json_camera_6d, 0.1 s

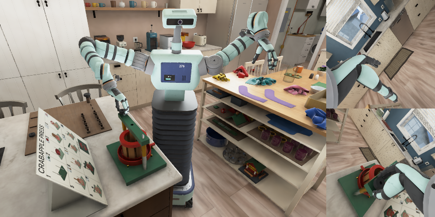R -199 9 854, -1 86 51, 75 34 -56, 36, tips 8 18 104, 18 66 105, 4 67 106. L 461 -206 821, -1 87 49, -38 -46 80, 81, tips 13 10 103, 18 -89 104, 3 -90 105. Base. Camera 644, 1 -87 -49
{"right": {"position": [-0.199, 0.009, 0.854], "rotation": [0.659, -0.379, 0.650, 0.752, 0.341, -0.564], "gripper": 0.036, "thumb": [0.008, 0.018, 0.104], "index": [0.018, 0.066, 0.105], "middle": [0.004, 0.067, 0.106]}, "left": {"position": [0.461, -0.206, 0.821], "rotation": [-0.925, 0.178, -0.334, -0.379, -0.458, 0.804], "gripper": 0.081, "thumb": [0.013, 0.010, 0.103], "index": [0.018, -0.089, 0.104], "middle": [0.003, -0.090, 0.105]}, "base": [0.000, 0.000, 0.000]}

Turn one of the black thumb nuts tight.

{"right": {"position": [-0.200, 0.011, 0.852], "rotation": [0.288, -0.484, 0.826, 0.958, 0.152, -0.244], "gripper": 0.041, "thumb": [0.012, 0.012, 0.105], "index": [0.018, 0.067, 0.106], "middle": [0.004, 0.066, 0.106]}, "left": {"position": [0.461, -0.205, 0.821], "rotation": [-0.925, 0.179, -0.334, -0.379, -0.458, 0.804], "gripper": 0.081, "thumb": [0.013, 0.010, 0.103], "index": [0.018, -0.089, 0.104], "middle": [0.003, -0.090, 0.105]}, "base": [0.000, 0.000, 0.000]}
